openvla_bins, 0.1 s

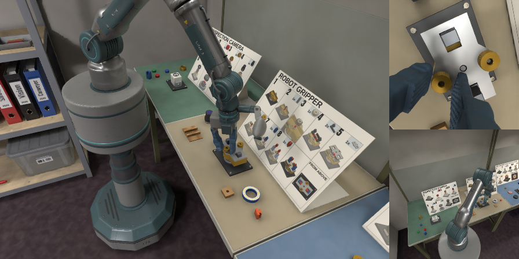R 128 69 914, 13 80 59, 94 9 -32, 27. Base. Camera 706, 0 -77 -63

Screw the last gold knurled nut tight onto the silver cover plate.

128 126 130 128 96 100 75 128 128 128
